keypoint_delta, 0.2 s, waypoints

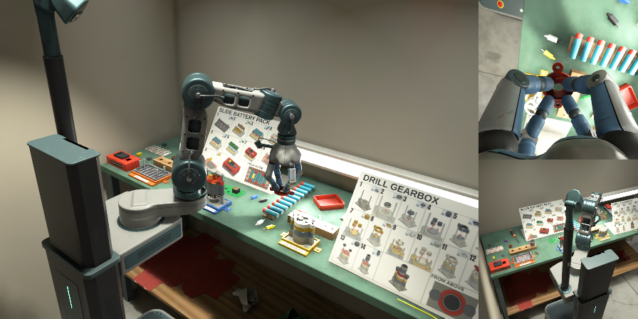R 158 623 1167, -1 100 0, 93 0 36, 24, tips 0 -23 156, 22 0 156, 0 21 156, -22 0 156. Base. Camera 791, 1 41 91, 100 -1 0

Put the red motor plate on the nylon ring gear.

R528504457514501509488500492t500509496i485500493m500484492r514500493 B500500500
